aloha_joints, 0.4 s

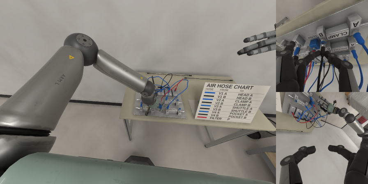R joints 146 60 -136 71 -73 70 -16, 561 -386 1365, 20 76 -62, -69 56 47, 30, tips 0 -25 129, 23 102 129, 0 23 131, -23 102 130. L joints 104 2 -127 104 -41 -22 72, 530 -77 961, 42 -24 -87, 44 90 -3, 6, tips 0 15 144, 23 -79 145, 0 -9 146, -23 -78 145. Torso joints 833. Base. Head 6 49. Camera 133 5 1556, 65 7 -76, 10 -99 0
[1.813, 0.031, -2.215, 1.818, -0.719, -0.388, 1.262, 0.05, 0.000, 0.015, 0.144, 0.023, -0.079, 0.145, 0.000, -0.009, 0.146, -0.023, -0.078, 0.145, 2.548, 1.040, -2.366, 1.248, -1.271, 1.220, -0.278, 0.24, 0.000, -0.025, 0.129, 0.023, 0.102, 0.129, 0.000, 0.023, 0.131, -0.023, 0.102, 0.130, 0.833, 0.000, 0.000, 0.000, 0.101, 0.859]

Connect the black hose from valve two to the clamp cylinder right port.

[1.800, 0.028, -2.221, 1.808, -0.713, -0.395, 1.255, 0.00, 0.000, -0.002, 0.137, 0.023, -0.079, 0.145, 0.000, 0.014, 0.133, -0.023, -0.078, 0.146, 2.548, 1.039, -2.366, 1.247, -1.271, 1.221, -0.278, 0.24, 0.000, -0.025, 0.129, 0.023, 0.102, 0.129, 0.000, 0.024, 0.131, -0.023, 0.102, 0.130, 0.833, 0.000, 0.000, 0.000, 0.102, 0.856]
